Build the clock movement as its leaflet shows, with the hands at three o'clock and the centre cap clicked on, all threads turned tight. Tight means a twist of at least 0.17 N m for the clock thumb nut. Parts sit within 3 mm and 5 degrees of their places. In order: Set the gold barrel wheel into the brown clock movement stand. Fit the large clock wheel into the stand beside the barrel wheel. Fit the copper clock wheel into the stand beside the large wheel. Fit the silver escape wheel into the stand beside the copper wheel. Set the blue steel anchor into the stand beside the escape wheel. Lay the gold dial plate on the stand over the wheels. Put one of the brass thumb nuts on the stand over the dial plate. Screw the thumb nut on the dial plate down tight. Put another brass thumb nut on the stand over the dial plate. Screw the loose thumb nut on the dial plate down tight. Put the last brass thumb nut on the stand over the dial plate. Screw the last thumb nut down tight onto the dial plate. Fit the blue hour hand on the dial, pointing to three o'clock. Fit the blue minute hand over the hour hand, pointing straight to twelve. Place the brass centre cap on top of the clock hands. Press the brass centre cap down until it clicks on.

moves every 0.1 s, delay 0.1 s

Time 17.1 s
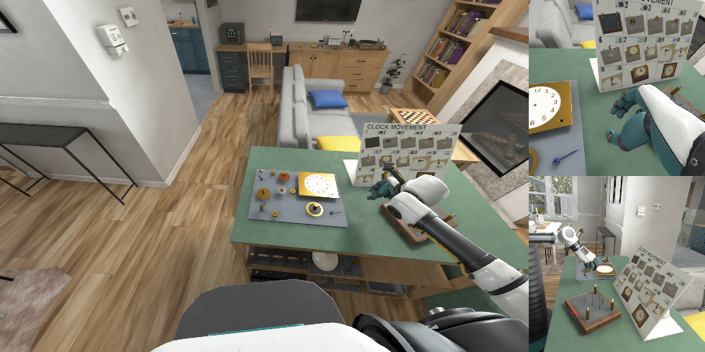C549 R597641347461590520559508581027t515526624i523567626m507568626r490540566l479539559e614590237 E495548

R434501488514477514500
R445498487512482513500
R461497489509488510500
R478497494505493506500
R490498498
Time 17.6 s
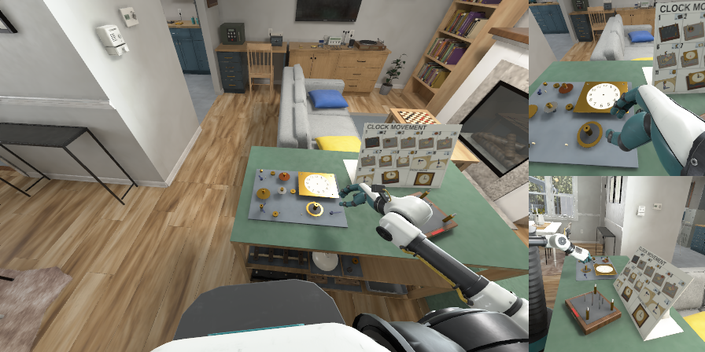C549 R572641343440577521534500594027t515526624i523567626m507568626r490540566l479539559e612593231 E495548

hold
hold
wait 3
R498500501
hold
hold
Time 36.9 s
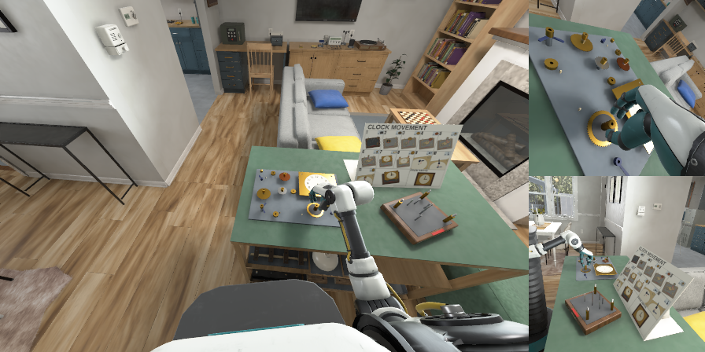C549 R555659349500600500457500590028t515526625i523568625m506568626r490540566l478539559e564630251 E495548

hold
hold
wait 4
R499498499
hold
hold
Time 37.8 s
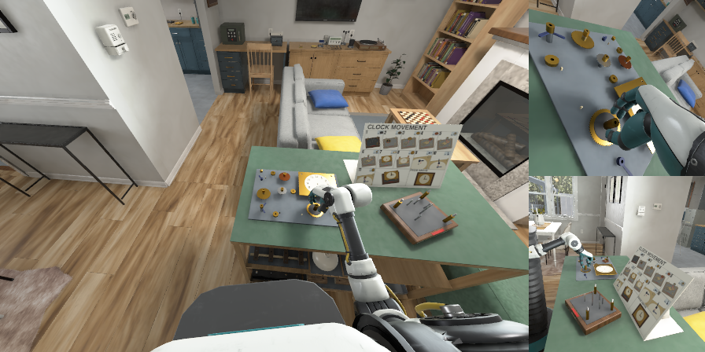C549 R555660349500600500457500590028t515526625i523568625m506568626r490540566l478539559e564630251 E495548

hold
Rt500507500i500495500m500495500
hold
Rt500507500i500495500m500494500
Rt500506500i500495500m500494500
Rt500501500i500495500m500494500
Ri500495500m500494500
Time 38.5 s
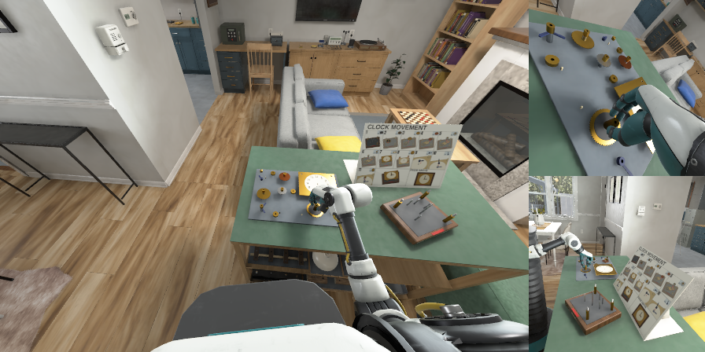C549 R555660349500600500457500590013t515533625i524561626m506560626r490540566l478539559e564630251 E495548

Rt500500499i500494500m500499499
Ri500494500
Rt500503499i500497499m500498499
Rt501510497i499497498m500494498r500500499
Rt501515496i499496498m500492498r500500497l501500497
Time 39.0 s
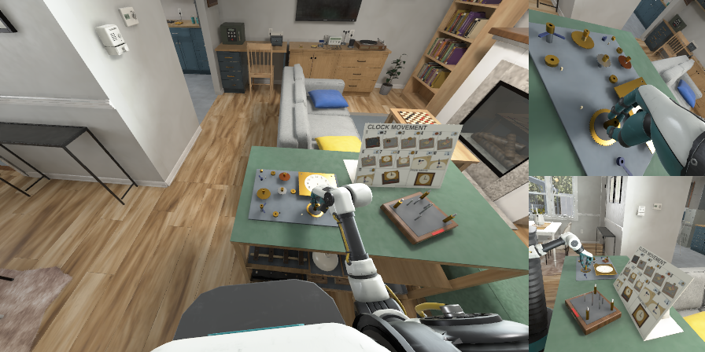C549 R555660349500600500457500590010t515533624i524556625m506558625r490540566l478539559e564630251 E495548

Rt502517495i499494498m500492497
R499494500r500500497
R499488500t501515495i498493497m499492496r500500497l501501498
R502478500500502500500m499491496l500501498
R506469499500504500500r500500497l500500498
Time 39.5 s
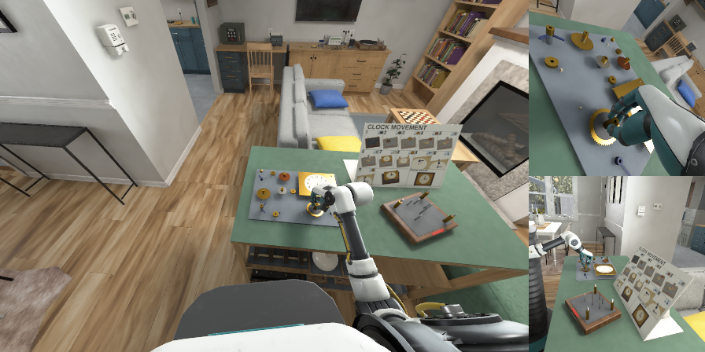C549 R555658349500600500457500590007t516535624i524556625m506558626r491540562l479540556e564630251 E495548

R518466497500512500500t501517494i498492497m500490496r499500497l500500498
R535473493500522500500t501519493i498491496m500490495l500501498
R550481490499531500500i498490496m499489495r500501497l500501498
R560485489500537500500r500501498l500501498
R563485490500540500500r500501498
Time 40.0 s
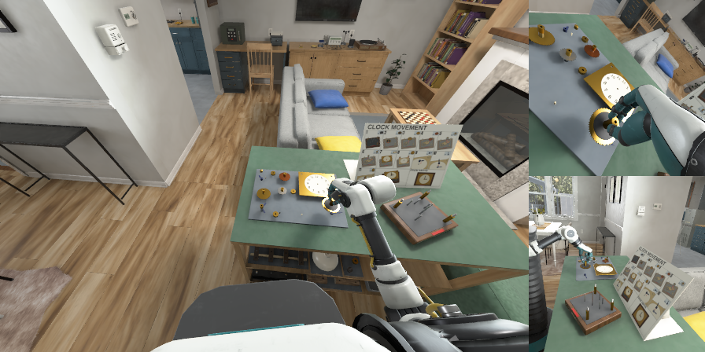C549 R574645345500600500498500600007t516535624i524556625m506557626r490541557l478541552e584622246 E495548

R564486489500541499500
R564486489500542499500
R565486489500542499500r500502499
R565486490500542500500
R565486490500541500500
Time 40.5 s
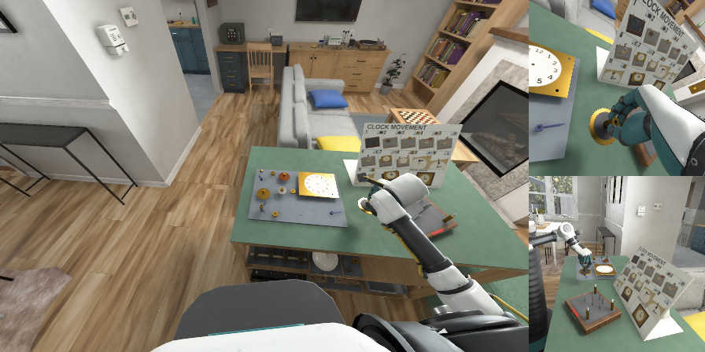C549 R607639339500600500565500576006t516535624i524556625m505557626r490543556l478541551e606603241 E495548

R566486489499542499500
R566485489499542499500
R563486490500541499500
R560486490500539499500
R550489491500533500500
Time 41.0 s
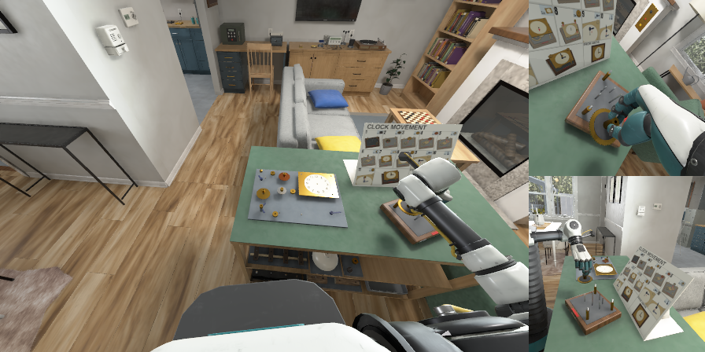C549 R637634334500600500598500521006t516535624i524556625m505557626r490543556l478541551e612593246 E495548

R534492493499523500500
R518495495499513500500t500519493
hold
R500497499500501499500
R498498499
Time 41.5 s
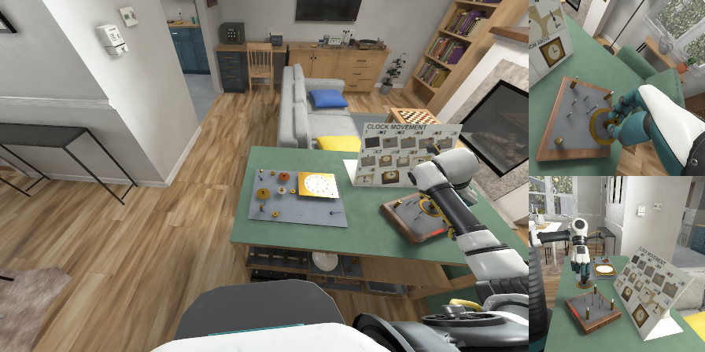C549 R651631331499600500600501492006t515535624i524556625m505557626r490543556l478541551e610594254 E495548

hold
E498500
E481498
E452496
E421493
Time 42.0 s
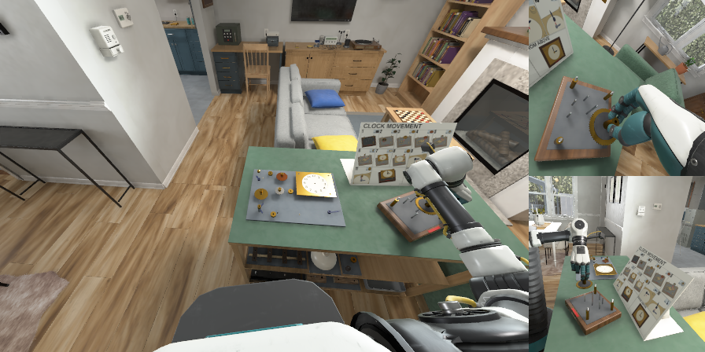C549 R647631337500600500600500496006t515535624i524556625m505557626r490543556l478541551e609595258 E493548

E402492
E402492
E424494
hold
Rt499519493m500489494
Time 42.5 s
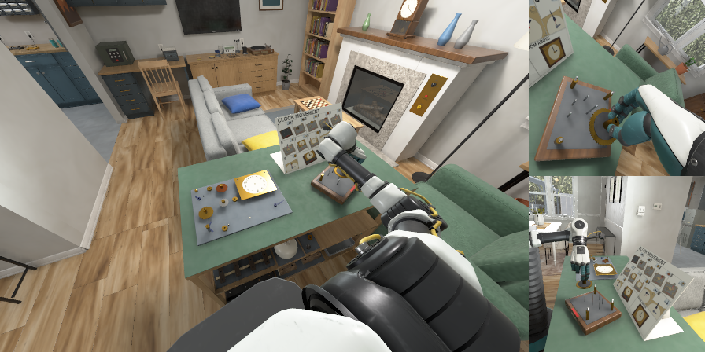C546 R581632393500600500591500542006t515535624i524556625m505557626r490543556l478541551e583596305 E466546

hold
hold
hold
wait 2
R499499499
R499502500500500499500
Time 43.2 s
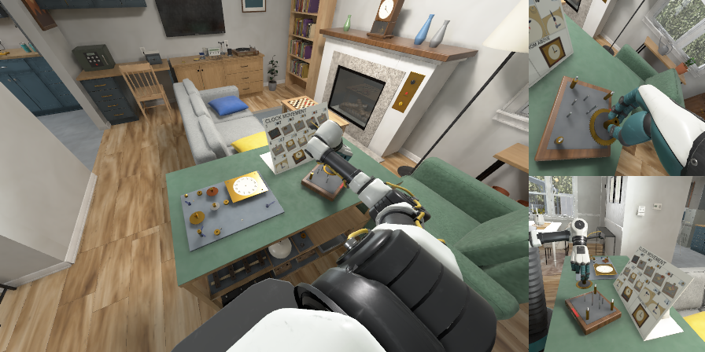C546 R577632394500600500590500544006t515535624i524556625m505557626r490543556l478541551e581596307 E465546

R500506501500500498500
R500510501499500498500
R499516501499500498500
R499520500
R499517499500500499500
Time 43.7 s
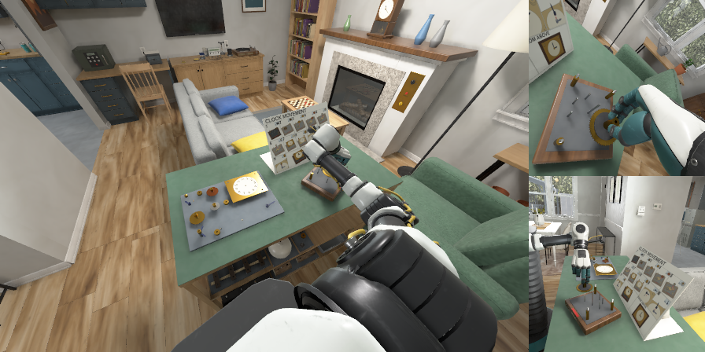C546 R577639395503600498590498544006t514535624i524556625m505557626r490543556l478541551e575602306 E465546

R500511499
R500504499
hold
hold
hold
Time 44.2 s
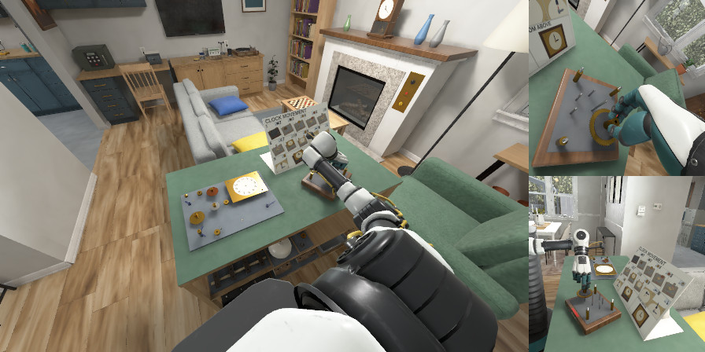C546 R578643395503600498590498544006t514535624i524556625m505557626r490543556l478541551e574604306 E465546

hold
R499498499
R499500499500500499500
R499501499
R499502499
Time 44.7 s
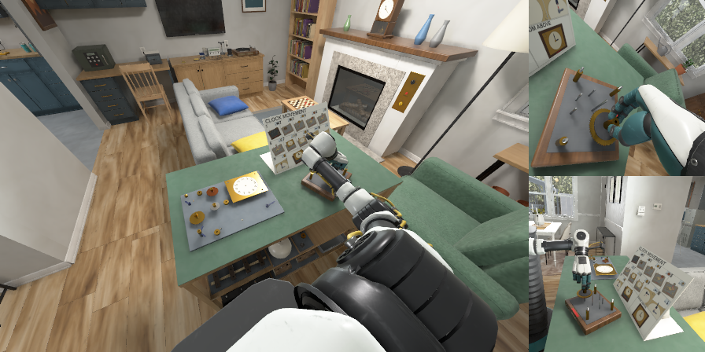C546 R578644395504600498590497544006t514535624i524556625m505557626r490543556l478541551e573604306 E465546

R499503499
R499504498
R499503499
R500503499
R499502499
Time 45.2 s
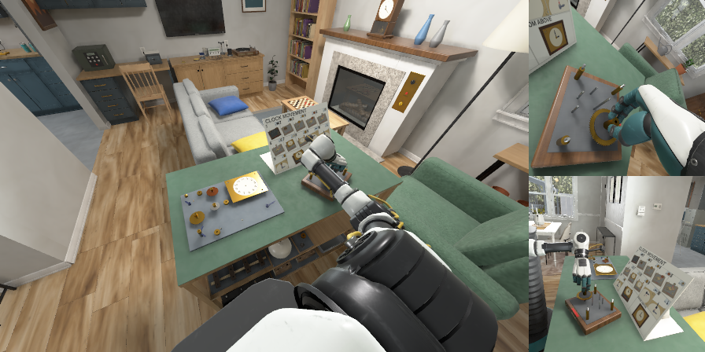C546 R577647395504600498590497544006t514535624i524556625m505557626r490543556l478541551e572606306 E465546

R499503499
R499503499
R499503499
R499503499
R499503499
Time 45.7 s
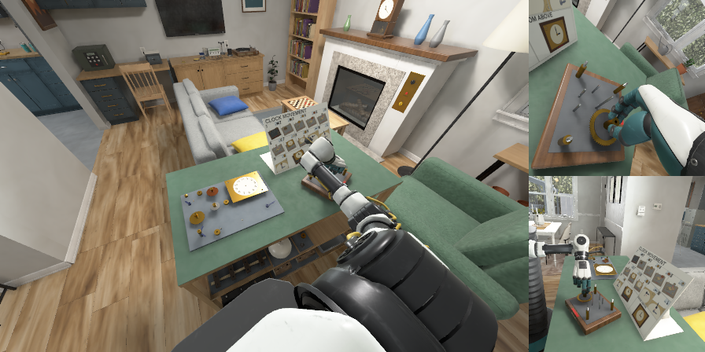C546 R577650396504600498590497544006t514535624i524556625m505557626r490543556l478541551e571607305 E465546

R499502499
R499502499
R499503499
R499503499
R499503499
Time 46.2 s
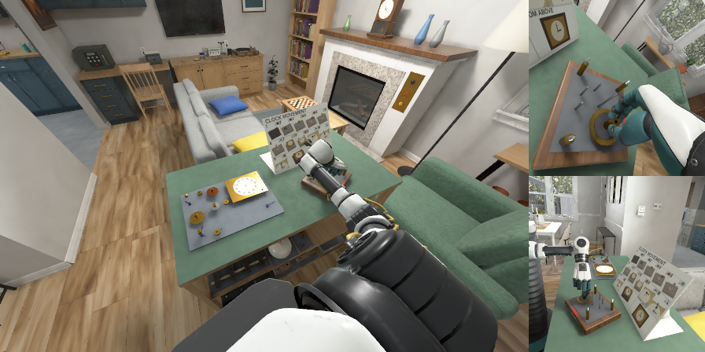C546 R577653396504600498590497544006t514535624i524555625m505557626r490543556l478541551e569609305 E465546

R499503499
R499502499
hold
hold
R500498499t501514495i498493497m500491495
Rt500505499i499498499m500497499
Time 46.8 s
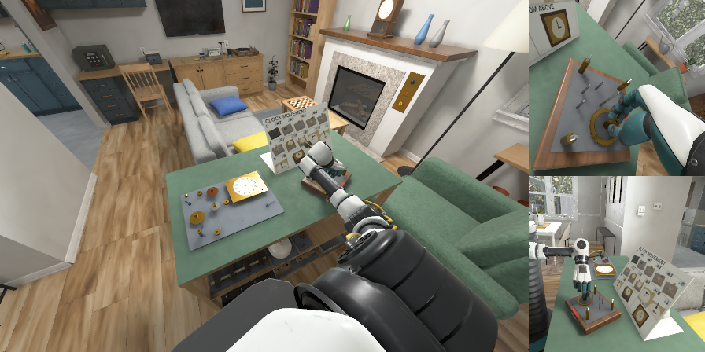C546 R577654396504600498590497544008t514534624i523556625m505557626r490543556l478541551e568609305 E465546

Rt500499500i500501500m500501500
Rt500497500i500503500m500503500
Rt500496500i500505500m500505500
Rt500492499i500510500m500510499r500498504l500499501
Rt501494500m501508500l500498505
Rt501497500m501504500r500498507l500499504
Rl500499503
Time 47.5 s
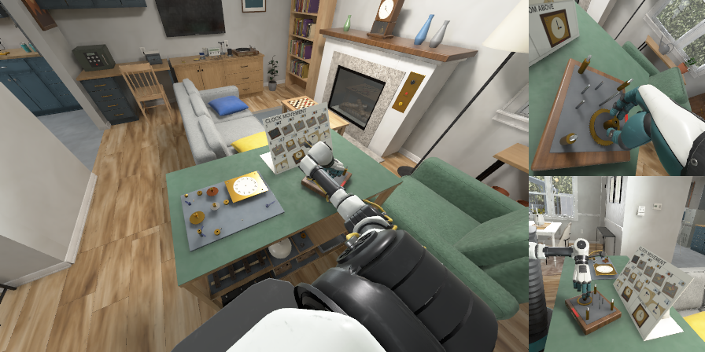C546 R578654396504600498590497544026t515526624i524566625m506567625r490541559l478540554e569609305 E465546

Rl500500502
R499497499r500500502
R499491499r500500502l501500502
R498483499r500500502
R494474498500498501500r500500502l501500502
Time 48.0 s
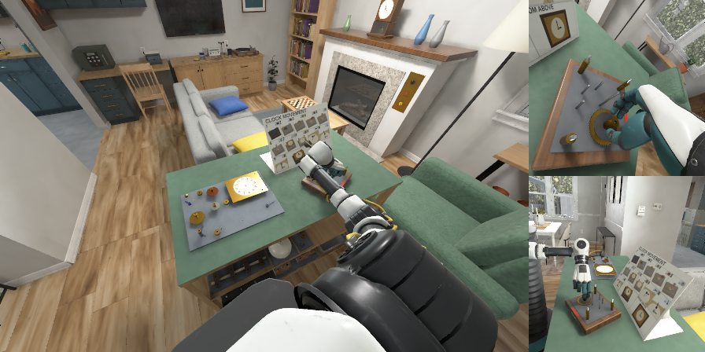C546 R577652396504600498590497544026t515527624i524567625m506567625r490540565l478540557e570608305 E465546

R487470496500494502500
R471475493499487505500
R454486489498479509500l500500501
R441494487498473511500
R435497486499471512500
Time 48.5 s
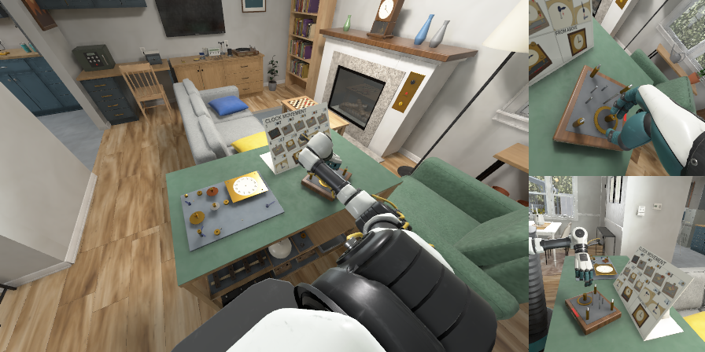C546 R563642393496600497578505563026t515527624i524567625m506567625r490540566l479539559e576605303 E465546

R432499486498469513500
R430499486498468514500
R430499487498468514500
R430499487498469514500
R430499487498469514500
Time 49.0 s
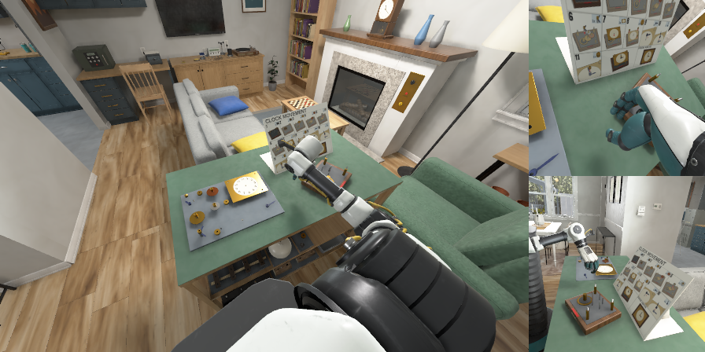C546 R532642387480597489537518591026t515527624i524567625m506567625r490540566l479539559e573609301 E465546

R430498487499469513500
R430499487499469513500
R430499488499469513500
R429499487498469514500
R430498487498469514500
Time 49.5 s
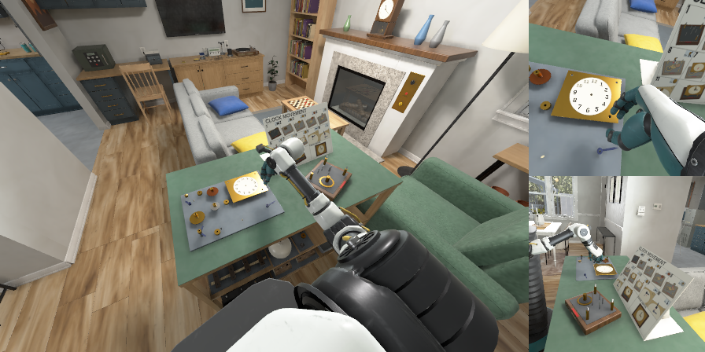C546 R493642380469590470474523594026t515527624i524567625m506567625r490540566l479539559e547619304 E465546

R431498487499470513500
R430498487499469513500
R429499486499469513500
R431498487499470513500
R440498488499474511500
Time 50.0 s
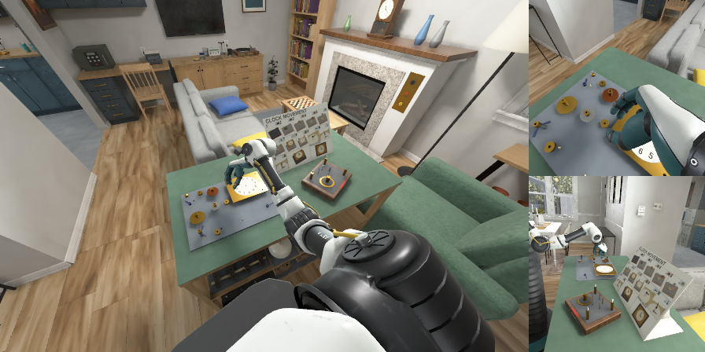C546 R458642373471581450425513565026t515527624i524567625m506567625r490540566l479539559e518614311 E465546

R449498490499478509500
R458498491500481508500
R467498492500486506500
R477498494500490504500
R488498496
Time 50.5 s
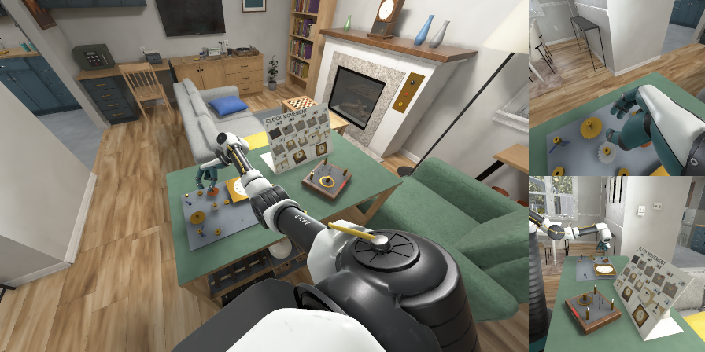C546 R436642369479577439406502535026t515527624i524567625m506567625r490540566l479539559e500597319 E465546

R497498498501499501500
hold
hold
R500498499500500500500
hold
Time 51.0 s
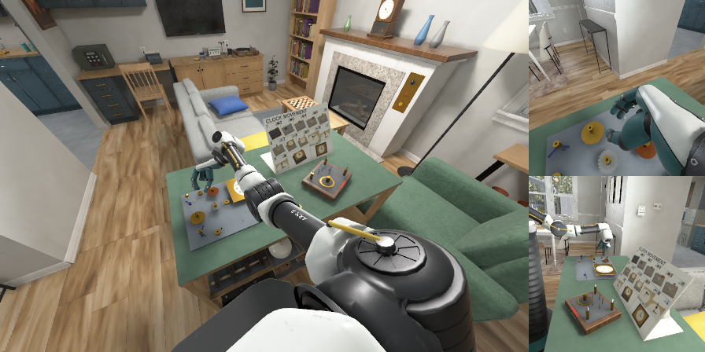C546 R434642369479577439405500532026t515527624i524567625m506567625r490540566l479539559e499596320 E465546

R499498497501499500500
R498500493505495500500
R495503487511488501500
R491506478520479502500
R489509470527471502500
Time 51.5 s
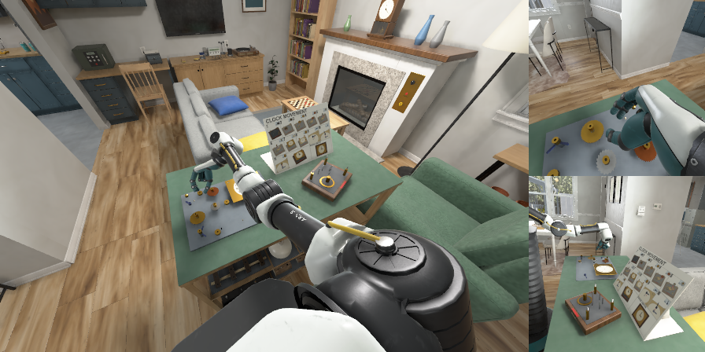C546 R433643367484581443403498525026t515527624i524567625m506567625r490540566l479539559e498597318 E465546

R488511465532467502500
R488513465532466502500
R490516468529469502500
R493518476522476502500
R496523485513486501500
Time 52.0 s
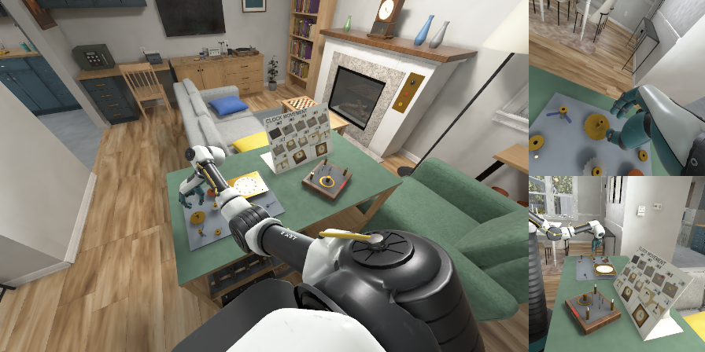C546 R428651353500600492407497465026t515527624i524567625m506567625r490540566l479539559e489609300 E465546

R498524493506493500500
R500519497
R500511499
R500505499
hold
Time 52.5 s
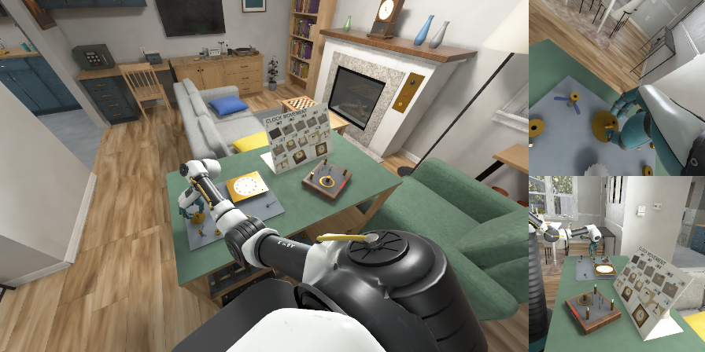C546 R427661350501600500410500456026t515527624i524567625m506567625r490540566l479539559e488610297 E465546

hold
hold
hold
Rt500505500i500496500m500495500
hold
Rt500505500m500495500
